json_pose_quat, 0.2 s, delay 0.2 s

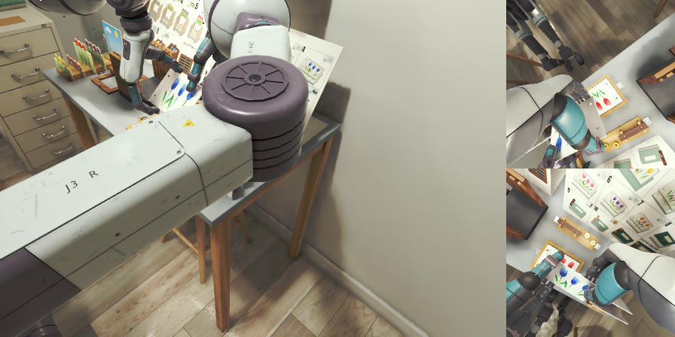R 709 166 180, -76 -10 -65, 64 9 -76, 12, tips 21 42 153, 34 75 155, 9 74 154. L 666 261 153, 63 1 -78, 77 11 62, 100, tips 21 0 153, 30 -120 154, 6 -121 154. Base. Camera 369 -446 578, 48 54 -69, 78 -62 6
{"right": {"position": [0.709, 0.166, 0.180], "rotation": [0.278, -0.597, -0.684, 0.314], "gripper": 0.012, "thumb": [0.021, 0.042, 0.153], "index": [0.034, 0.075, 0.155], "middle": [0.009, 0.074, 0.154]}, "left": {"position": [0.666, 0.261, 0.153], "rotation": [0.244, 0.627, 0.705, 0.225], "gripper": 0.100, "thumb": [0.021, 0.000, 0.153], "index": [0.030, -0.120, 0.154], "middle": [0.006, -0.121, 0.154]}, "base": [0.000, 0.000, 0.000]}

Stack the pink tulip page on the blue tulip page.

{"right": {"gripper": 0.014, "thumb": [0.021, 0.041, 0.153], "index": [0.034, 0.076, 0.155], "middle": [0.009, 0.075, 0.154]}, "left": {"position": [0.657, 0.264, 0.146], "gripper": 0.085, "thumb": [0.021, -0.013, 0.154], "index": [0.030, -0.111, 0.156], "middle": [0.006, -0.116, 0.154]}}
